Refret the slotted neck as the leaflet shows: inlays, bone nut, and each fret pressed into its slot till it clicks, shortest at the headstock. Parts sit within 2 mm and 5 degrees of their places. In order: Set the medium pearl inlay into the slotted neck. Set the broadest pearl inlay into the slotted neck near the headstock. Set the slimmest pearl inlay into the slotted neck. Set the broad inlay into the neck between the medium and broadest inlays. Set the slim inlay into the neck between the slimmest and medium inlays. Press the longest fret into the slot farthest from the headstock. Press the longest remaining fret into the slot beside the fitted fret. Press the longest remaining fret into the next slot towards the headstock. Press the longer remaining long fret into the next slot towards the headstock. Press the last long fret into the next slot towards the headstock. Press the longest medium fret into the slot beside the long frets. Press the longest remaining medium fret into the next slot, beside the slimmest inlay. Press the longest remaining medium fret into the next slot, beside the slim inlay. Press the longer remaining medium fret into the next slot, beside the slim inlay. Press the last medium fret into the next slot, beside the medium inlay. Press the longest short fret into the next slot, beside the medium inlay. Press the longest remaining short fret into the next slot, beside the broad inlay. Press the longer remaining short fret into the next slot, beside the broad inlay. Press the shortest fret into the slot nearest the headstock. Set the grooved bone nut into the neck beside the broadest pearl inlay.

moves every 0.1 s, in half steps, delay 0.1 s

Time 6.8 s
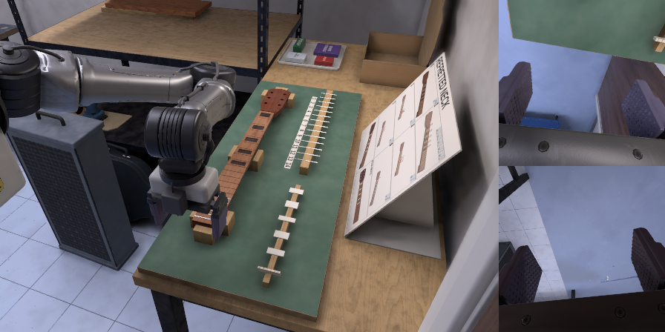C539 R441596258500600500472500404094e378558206 L474624371500600500595500470094e478601449

B502567500
B501570499
B501571499
B502571499
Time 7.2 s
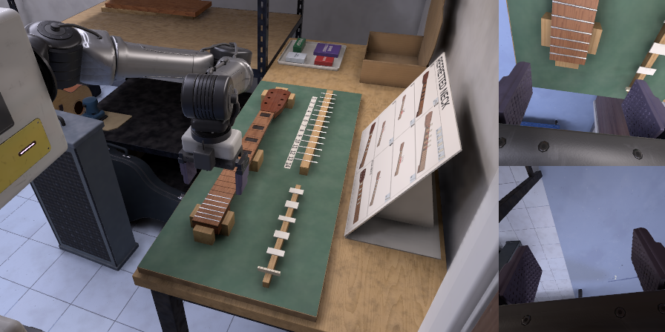C539 R450596286500600500472500404094e387558234 L483624399500600500595500470094e487601477

B502569500
B502566499
B502561499
B501555499
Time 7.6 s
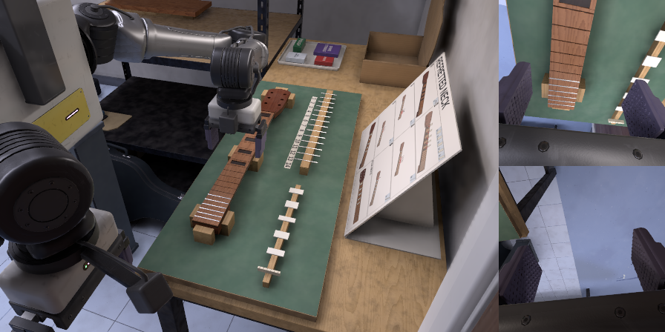C539 R458596312500600500472500404094e395558260 L492624425500600500595500470094e496601503

B500548500
B501540500
B501531500
B500521500
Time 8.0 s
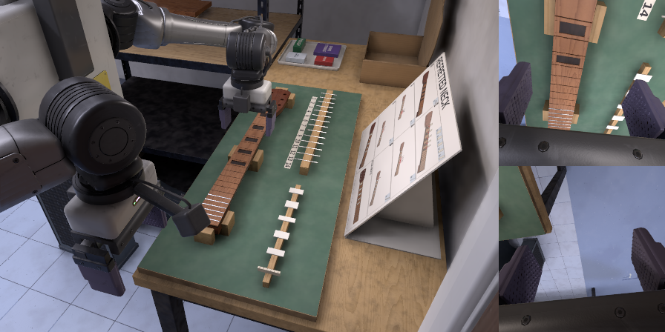C539 R464596329500600500472500404094e400558277 L497624442500600500595500470094e501601520

B500511500
hold
hold
hold
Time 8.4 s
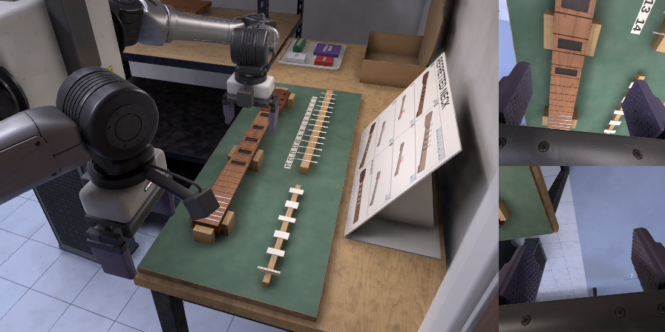C539 R464596331500600500472500404094e401558280 L498624444500600500595500470094e502601523

hold
hold
hold
hold
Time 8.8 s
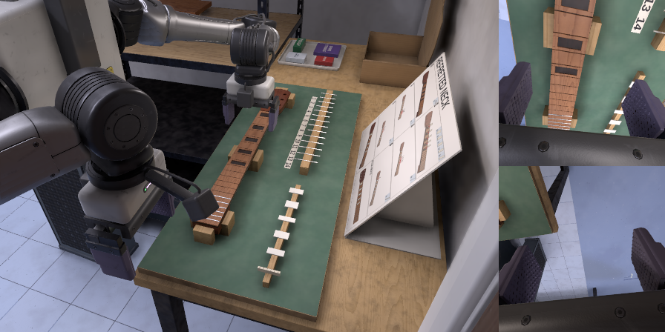C539 R464596331500600500472500404094e401558280 L498624444500600500595500470094e502601523

hold
L515510483500500500460e509486489
L534522462500500500460e520470475
L555534442507500497460e531466448
L567542431515500495500e537466422
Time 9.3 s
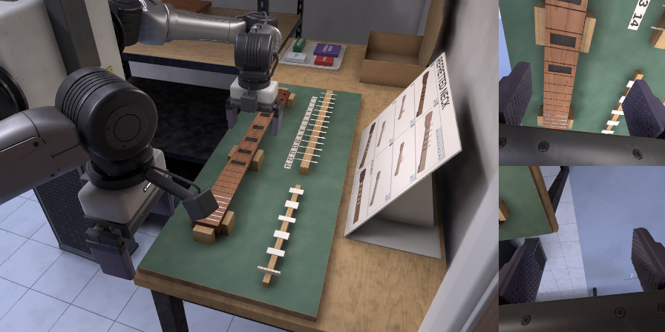C539 R464596331500600500472500404094e401558280 L502627439500600501595500470094e506596517

L571546424517500494500e534480404
L571548424518500492462e526496397
L565556429518500492500
L557564439516500493500
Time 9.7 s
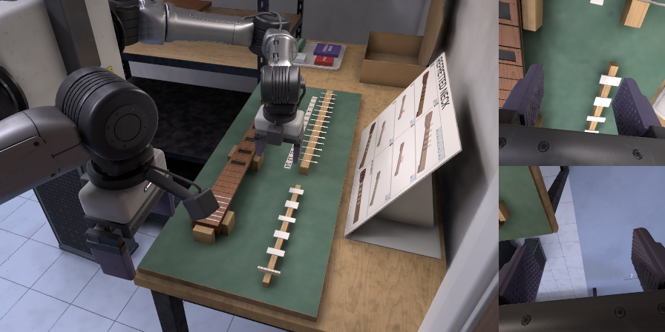C539 R464596331500600500472500404094e401558280 L517637424504599514595501470063e511595497

L536564459510500494500
L517556480
L505534496
L500512500
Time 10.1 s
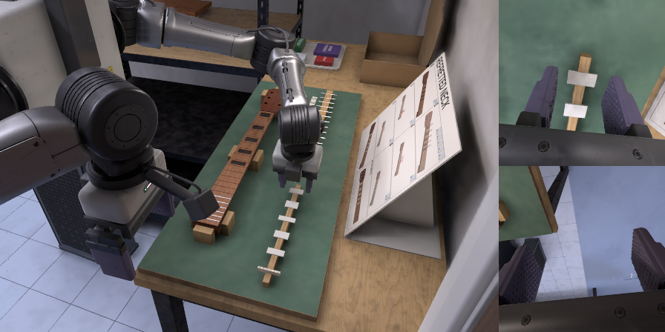C539 R464596331500600500472500404094e401558280 L524650417506598521595500470047e511599488

hold
hold
L501508498500500500495
L499514497
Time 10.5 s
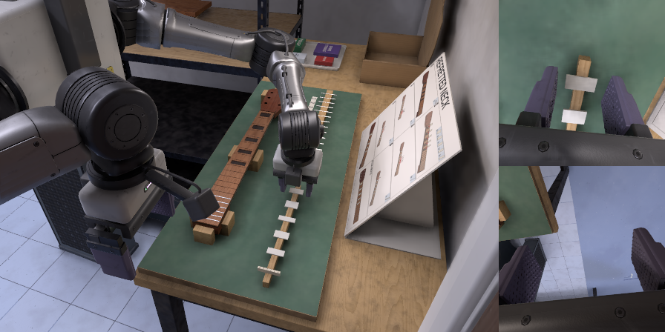C539 R464596331500600500472500404094e401558280 L524650417506598520595500470047e511599488

L498512499
L500506500
hold
hold
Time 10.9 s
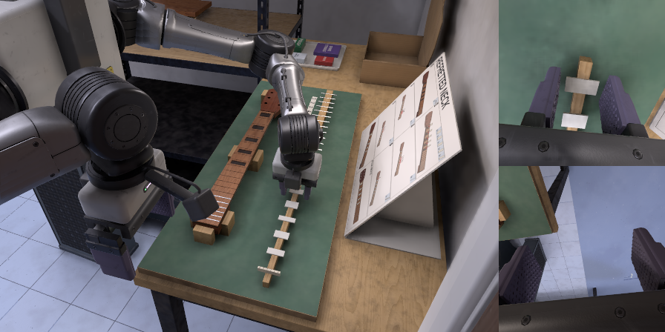C539 R464596331500600500472500404094e401558280 L524652416506598520595500470042e511600488

L500500500500500500483
hold
hold
hold
